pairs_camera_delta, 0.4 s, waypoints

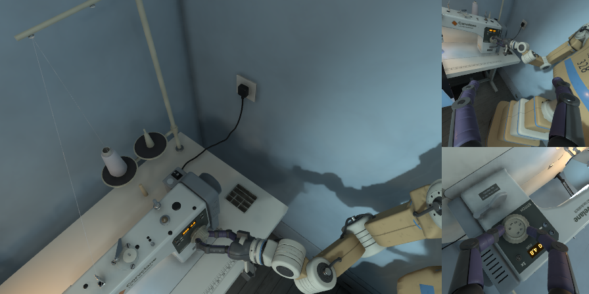R -42 251 768, -84 -3 53, -53 12 -84, 36, tips 0 -26 146, 0 26 146. L 129 511 336, 1 -51 86, 86 -44 -26, 126, tips 0 75 146, 0 -74 147. Camera 920, -4 -58 -81

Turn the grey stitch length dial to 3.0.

R: position x=-4 y=-1 z=+2 rotation rx=+0.0 ry=-0.1 rz=-0.1 grip=-16 thumb thumb_x=+0 thumb_y=+22 thumb_z=-8 index index_x=+0 index_y=-32 index_z=-13 | L: position x=+0 y=+0 z=+0
